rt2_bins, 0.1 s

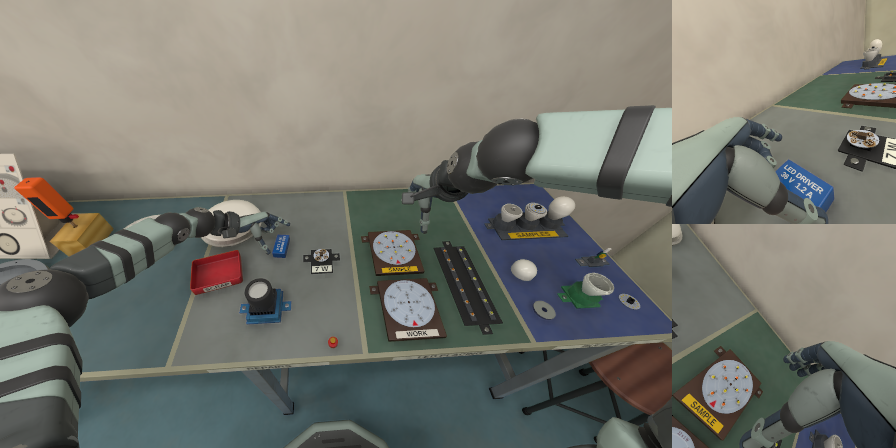R 516 -203 1072, 0 0 -100, 100 0 0, 81, tips 13 -10 103, 18 89 104, 3 90 105, -11 90 102. L 612 127 900, -21 -60 -77, -85 51 -17, 61, tips 12 10 103, 13 -89 104, 5 -36 62, -8 -33 55. Base. Camera 134 -5 1454, 68 -5 -73, -7 -100 0

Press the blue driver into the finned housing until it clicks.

0 128 128 128 128 128 128 0 128 128 128 128 128 128 128 128 128 128 128 128 128 128 129 133 121 117 63 128 128 128 128 128 128 128 128 128 128 128 128 128 128 128
